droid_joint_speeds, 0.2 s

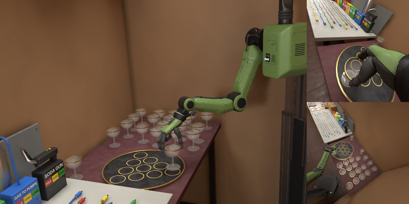R joints 23 -6 82 -67 7, 616 -86 134, 1 17 -99, 100 -6 0, 77, tips 16 2 125, 24 95 126, 6 93 125, -10 43 56. Torso joints 821. Base. Camera 1142 1239 774, -31 -91 -28, -94 34 -8

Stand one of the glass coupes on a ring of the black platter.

[-0.01, 0.00, -0.10, 0.12, -0.03, 0.35, 0.000, 0.000, 0.000, 0.000, 0.000, 0.000, 0.000, 0.000, 0.000, 0.000, 0.000, 0.000, 0.000, 0.000, 0.000, 0.00]
